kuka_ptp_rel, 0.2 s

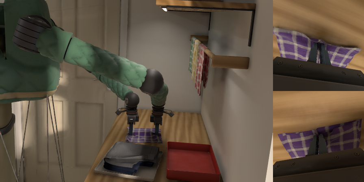R joints 71 5 -108 73 75 -66 -96, 750 169 814, 1 0 -100, -17 -99 0, 5. L joints 49 48 -85 111 54 -76 57, 593 192 815, 1 0 -100, 18 98 0, 10. Torso joints 872. Base. Camera 250 -1641 1529, 19 95 -23, 98 -18 5

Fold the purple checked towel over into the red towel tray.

R: GRIP(6.6)
L: PTP_REL {A1 0.06, A2 -0.16, A3 0.03, A4 -0.22, A5 0.47, A6 -0.18, A7 -0.19}
L: GRIP(4.7)
